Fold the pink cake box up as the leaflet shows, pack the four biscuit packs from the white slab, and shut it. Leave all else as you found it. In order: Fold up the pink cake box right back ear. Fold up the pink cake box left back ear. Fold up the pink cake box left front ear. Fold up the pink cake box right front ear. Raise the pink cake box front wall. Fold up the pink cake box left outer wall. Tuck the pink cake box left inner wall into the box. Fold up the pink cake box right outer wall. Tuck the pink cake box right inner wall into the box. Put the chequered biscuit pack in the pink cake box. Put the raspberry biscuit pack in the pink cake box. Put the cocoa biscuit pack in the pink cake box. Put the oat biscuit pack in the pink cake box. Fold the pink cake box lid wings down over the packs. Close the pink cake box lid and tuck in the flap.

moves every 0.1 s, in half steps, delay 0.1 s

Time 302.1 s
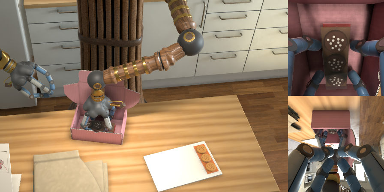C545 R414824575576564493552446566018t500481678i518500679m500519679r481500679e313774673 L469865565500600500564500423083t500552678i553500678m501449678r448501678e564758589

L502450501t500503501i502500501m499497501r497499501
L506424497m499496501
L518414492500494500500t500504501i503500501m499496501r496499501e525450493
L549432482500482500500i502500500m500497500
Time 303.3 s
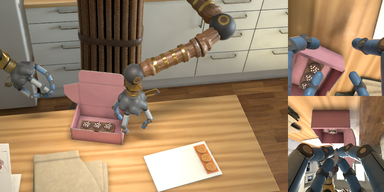C545 R414824575576564493552446566018t500481678i518500679m500519679r481500679e313774673 L513846553500600499594500467093t500557679i556500679m500444679r443500679e600746605

L602498478500464500500
L597498479500464500500
L590500480501464498500
L578500480499464497500e523500525
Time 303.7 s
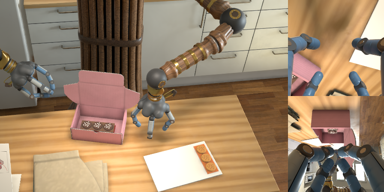C545 R414824575576564493552446566018t500481678i518500679m500519679r481500679e313774673 L534846548500600500600500494093t500557679i556500679m500444679r443500679e610746615

L569500480498464499500e519498520
L562498480500464500500
L558498483500466500500
L557500482499466497500
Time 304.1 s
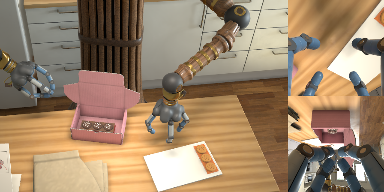C545 R414824575576564493552446566018t500481678i518500679m500519679r481500679e313774673 L548846544500600500598500521093t500557679i556500679m500444679r443500679e615747620

L556500483499464497500
L556498483500464500500e507502508
L557498482500464500500e507500508
L555498481498464499500e503506506
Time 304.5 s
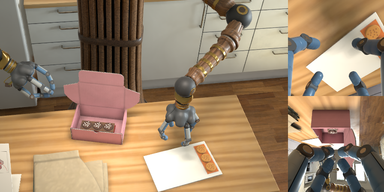C545 R414824575576564493552446566018t500481678i518500679m500519679r481500679e313774673 L561846539500600500588500547093t500557679i556500679m500444679r443500679e617747623

L554500482498464499500e503506506
L556500483498464499500e502504504
L557498482500466500500
L557498482500466500500
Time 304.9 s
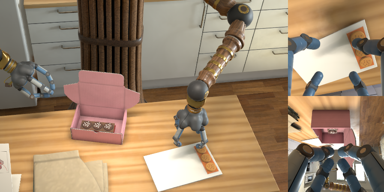C545 R414824575576564493552446566018t500481678i518500679m500519679r481500679e313774673 L573846535500600500572500570093t500557679i556500679m500444679r443500679e618748625

L554500482498464499500
L554500482498464499500
L555506485500464500500e494504494
L550526485500468500500
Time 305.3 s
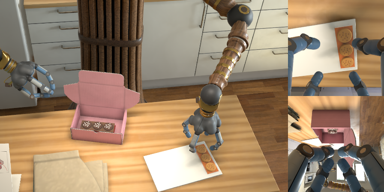C545 R414824575576564493552446566018t500481678i518500679m500519679r481500679e313774673 L585847531500600500550500587093t500557679i556500679m500444679r443500679e618750626

L543544485499474497500
L525554493499484497500
L505548499
L498528503
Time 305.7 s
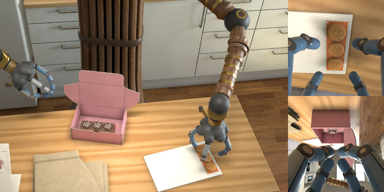C545 R415824575576564493552446566018t500481678i518500679m500519679r481500679e313774673 L591858528500600501538499592093t500557679i556500679m500444679r443500679e615756625

hold
hold
hold
hold
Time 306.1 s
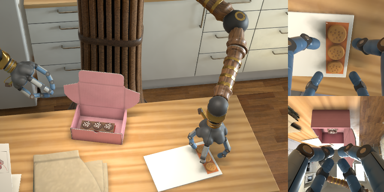C545 R414824575576564493552446566018t500481678i518500679m500519679r481500679e313774673 L591859529501600500538499592093t500557679i556500679m500444679r443500679e615756625

hold
L498498499
hold
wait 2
L500524504500506500500
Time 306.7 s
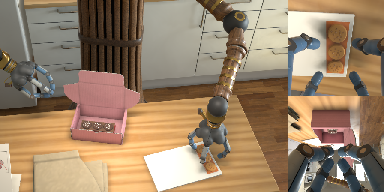C545 R414824575576564493552446566018t500481678i518500679m500519679r481500679e313774673 L591859528501600500538499592093t500557679i556500679m500444679r443500679e615756625

L501548505500510500500e483524490
L501552505500508500500e483522490
L501538503
L499520502
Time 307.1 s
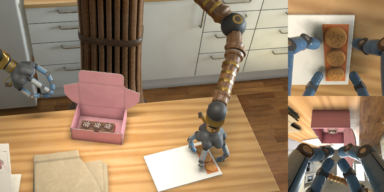C545 R414824575576564493552446566018t500481678i518500679m500519679r481500679e313774673 L591868529501600501543499590093t500557679i556500679m500444679r443500679e612761624

hold
Lt500494500i495500501m500504501r506500500
Lt500488500i490500501m500510501r511500500
Lt500492500i493500501m500507501r507500500
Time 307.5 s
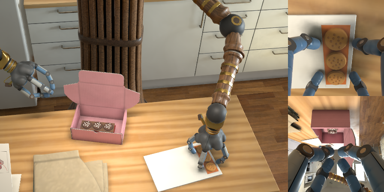C545 R414824576576564493552446566018t500481678i518500679m500519679r481500679e313774673 L591869528500600500543500590089t500554679i555501679m500445679r446500679e612761624

L502506504t500496499i493499499m500507499r506500499
Lt500494497i487499496m500512496r510499496
Lt500489495i481500493m500518493r517499494
L502500504t500489496i483501495m499517495
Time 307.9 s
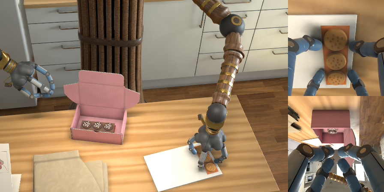C545 R414824575576564493552446566018t500481678i518500679m500519679r481500679e313774673 L591869528500600500543500590078t500548678i549499678m501451678r452501678e612761624

L501492503i486503496m498515496r514498496
L501472503i486505496m496513497
L498444503r514497496
L495420504500502500500i486506496e519458504
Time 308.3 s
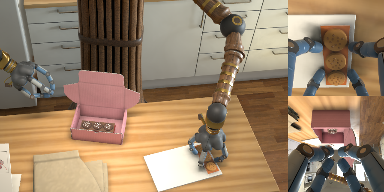C545 R415824575576564493552446566018t500481678i518500679m500519679r481500679e313774673 L591866529501600500543499590074t500547678i548498678m502453678r453502677e614759625

L491404504499506502500e521448500
L479416509500514500500
L458448517500526500500i486507496m495512496r514496496
L443476523502534501500
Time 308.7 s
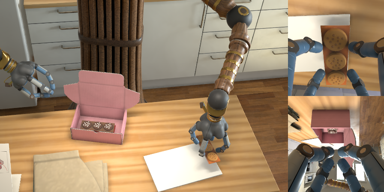C545 R415824576576564493552446566018t500481678i518500679m500519679r481500679e313774673 L588848530501600499550500586074t500547678i548498678m502453678r453502678e619750627

L441490522502536501500
L441496522502536501500i486508496m494512496r514495496e492492486
L441498522500536500500
L441496522500538500500
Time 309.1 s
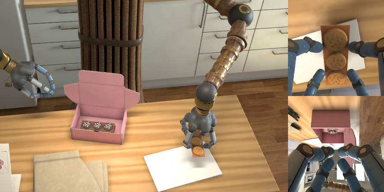C545 R414824575576564493552446566018t500481678i518500679m500519679r481500679e313774673 L575846534501600500572500569075t500547678i548499678m502453678r453502678e618748625

L440498524502538501500i486509496m493512496
L440498524502536501500
L441498522502536501500e488496481
L443498523500536500500i486510496m492512496r514494496e488494481
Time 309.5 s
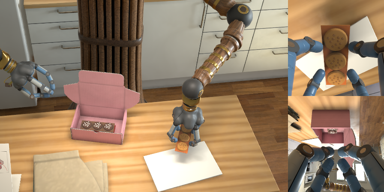C545 R414824575576564493552446566018t500481678i518500679m500519679r481500679e313774673 L562846539501600500589499546075t500548678i548499678m502453678r453502678e617747623

L443498523499536502500e486494480
L441498522501536503500
L443496523502536501500
L440498524500536500500m491512496r514494495
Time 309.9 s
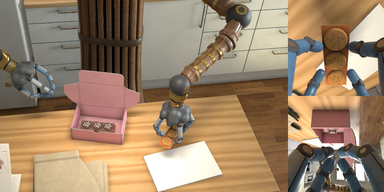C545 R414824575576564493552446566018t500481678i518500679m500519679r481500679e313774673 L549846543500600500598500520075t500548678i548499678m502453678r453502678e614746619

L436498523500536500500
L432498523500534500500e472498468
L422498524500536500500e468496463
L413498526500536500500e459500458
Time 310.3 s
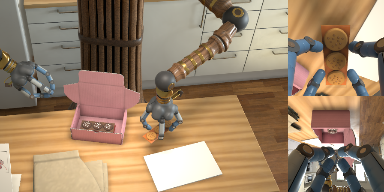C545 R414824575576564493552446566018t500481678i518500679m500519679r481500679e313774673 L534846548501600499600499492075t500548678i548499678m502453678r453502678e609745613

L404498526501534503500t500489497m490512496r515493495e451506456
L400498526501534503500e444504452
L397500526500536500500
L397500526500536500500
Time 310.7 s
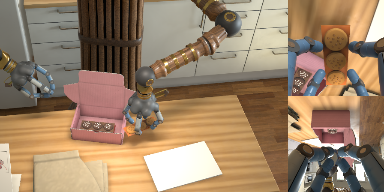C545 R414824575576564493552446566018t500481678i518500679m500519679r481500679e313774673 L513846553500600500594500466075t500548678i548499678m501453678r453502678e598746603

L397500526499534502500
L400498526499534502500e427504454
L400498526499536502500e425498455
L400500526499536502500
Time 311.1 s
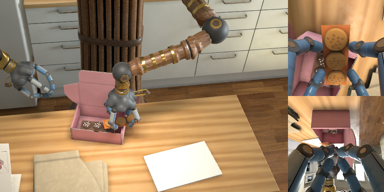C545 R414824575576564493552446566018t500481678i518500679m500519679r481500679e313774673 L490846559500600499581500442075t500548678i548499678m501453678r453502678e582747593

L399502527500534500500
L419512525500528500500
L454526520499516502500
L483526513499508502500
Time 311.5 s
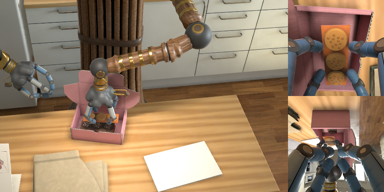C545 R414824575576564493552446566018t500481678i518500679m500519679r481500679e313774673 L470849564500600500565499424075t500548678i548499678m501453678r453502678e568750588

L499512506
L503502502
hold
Lm489512496r515492495
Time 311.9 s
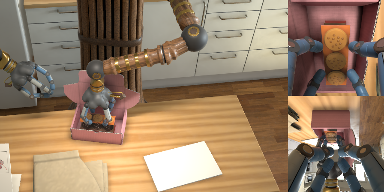C545 R414824575576564493552446566018t500481678i518500679m500519679r481500679e313774673 L469852565500600499564500423075t500548678i548499678m501453678r453502678e567751588

hold
hold
L504498500
hold
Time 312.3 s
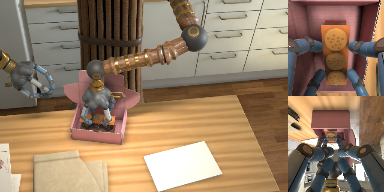C545 R414824575576564493552446566018t500481678i518500679m500519679r481500679e313774673 L469852565500600499564500423075t500548678i548499678m501453678r453502678e567751588

L503498502
hold
hold
L501528503e488514500
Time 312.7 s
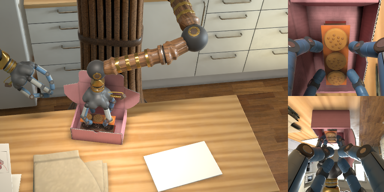C545 R414824575576564493552446566018t500481678i518500679m500519679r481500679e313774673 L470852565500600499564500423075t500548678i548499678m501453678r453502678e567751588

L501558503e485526503
L502554504
L503530502r515491495
L503514502
